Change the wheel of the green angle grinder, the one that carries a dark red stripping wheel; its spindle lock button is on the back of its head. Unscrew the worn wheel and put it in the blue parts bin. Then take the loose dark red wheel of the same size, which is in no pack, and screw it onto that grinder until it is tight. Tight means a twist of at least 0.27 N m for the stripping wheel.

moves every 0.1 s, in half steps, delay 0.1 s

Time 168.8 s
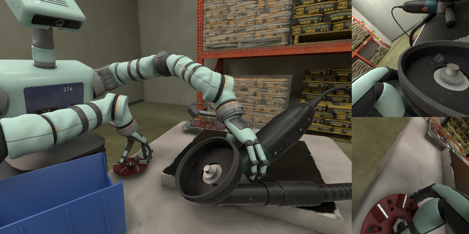C516 R462576389480597483574526562081t513491603i518588605m504588605e415527320 L535555340501599489454510588056t499494603i521427605m506424606e489497429

R491500491504500496500
R487500487508500494500
R482500487507500492500t500501500
R487494493497500504500
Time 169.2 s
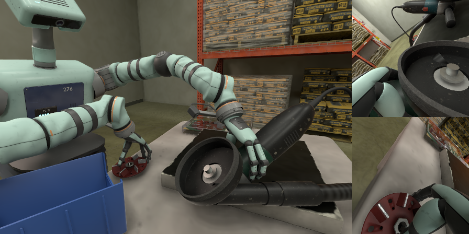C516 R461576387483597486574522563081t512490603i518588605m504588605e412529317 L535555340501599489454510588056t499494603i521427605m506424606e489497429

R496488502485500519500
R502482508477500525500
R504482507475500526500
R501486506485500519500
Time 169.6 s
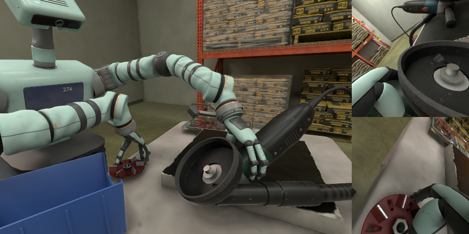C516 R460575386473594477572535560081t512491603i518588605m504588605e416523320 L535555340501599489454510588056t499494603i521427605m506424606e489497429

R499492503495500507500
hold
R496496500
hold
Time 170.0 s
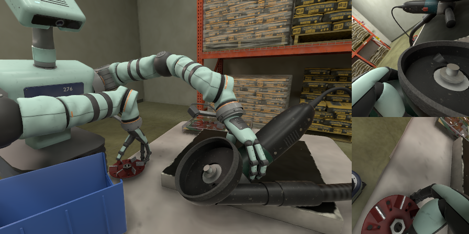C516 R461573387465589471568545558081t512491603i518588605m504588605e420518325 L535555340501599489454510588056t499494603i521427605m506424606e489497429

hold
hold
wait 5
R496500497508500489500
R497504495516500479500
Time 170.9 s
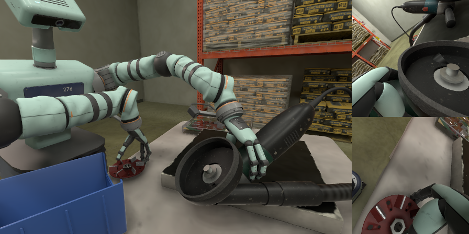C516 R461574387466590472569544558081t512491603i518588605m504588605e420519324 L535555340501599489454510588056t499494603i521427605m506424606e489497429

R495506494518500478500
R490506494517500480500 Lt512454487m499517496
R488506495514500484500
R488504495510500488500
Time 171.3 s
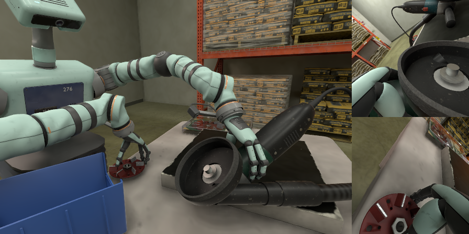C516 R460576386481597484574525563081t512491603i518588605m504588605e413526317 L535555340501599489454510588056t499494603i521427605m506425606e489497429

R491502496505500493500
R492500497504500494500
Rt501501501
Rt501502501
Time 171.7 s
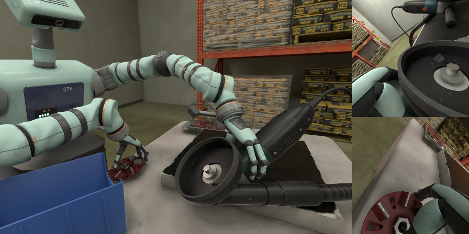C516 R459577385487598488575518564081t512490603i518588605m504588605e408530313 L535555340501599489455510588056t499494603i521427605m506425606e489497429

hold
Ri499500500
Rt501503501i499497501m500496501
R496498502497500504500t500508502i500496501m500494501
R499498503493500508500t500509501i501500500m500495500
